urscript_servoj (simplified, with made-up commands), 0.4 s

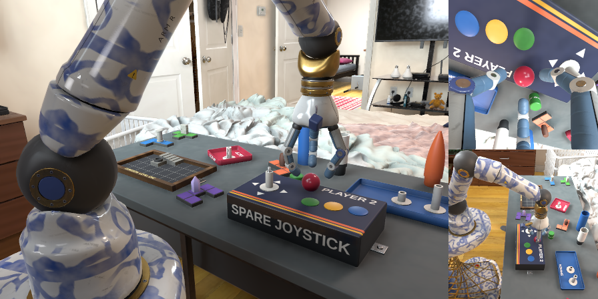R joints 68 27 41 102 -20 58 -84, 420 -266 112, 0 1 -100, 43 90 1, 55, tips 0 -35 147, 30 17 146, -31 18 146. Torso joints 511. Base. Camera -249 -310 367, 90 31 -31, 32 -95 -4
servoj([1.1937, 0.4796, 0.7135, 1.7853, -0.3529, 1.0152, -1.4684])
rq_move(157)
set_thumb([0.000, -0.035, 0.147])
set_index([0.030, 0.017, 0.146])
set_middle([-0.031, 0.018, 0.146])
set_torso([0.511])
set_base([0.000, 0.000, 0.0000])

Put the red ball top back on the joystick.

servoj([1.1921, 0.5218, 0.7153, 1.8173, -0.4008, 0.9568, -1.4296])
rq_move(156)
set_middle([-0.032, 0.018, 0.146])
